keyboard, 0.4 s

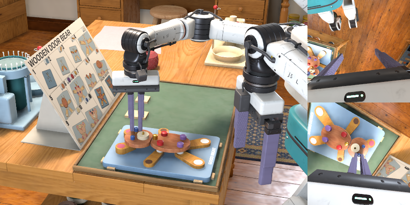R -45 727 1280, 0 100 -1, -100 0 -7, 11. L 208 581 887, 0 100 0, 21 0 -98, 128. Camera 1601, 0 45 89, 100 -1 0

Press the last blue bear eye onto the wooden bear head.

R> f7 x11
